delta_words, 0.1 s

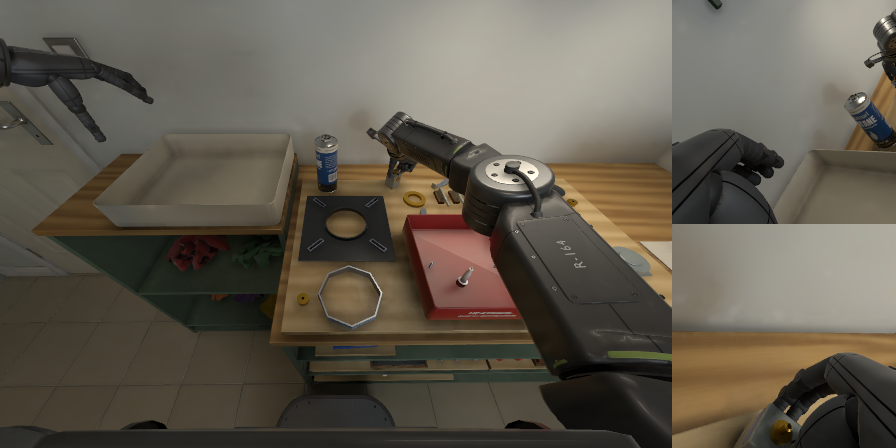R 190 429 606, -12 99 8, 77 5 64, 30, tips 13 18 104, 20 61 105, 5 61 105, -8 34 52, -17 33 47. L -360 160 389, 16 95 26, -50 31 -81, 81, tips 13 10 103, 18 -89 104, 3 -90 105, -11 -90 102, -24 -88 86. Base. Head 0 48. Camera 498, 0 74 67, 100 0 0

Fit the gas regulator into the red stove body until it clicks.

R up 1 close 15t503529489i499485496m500485494r500500498l500500498 L right 0 tipaway 0 B500500500
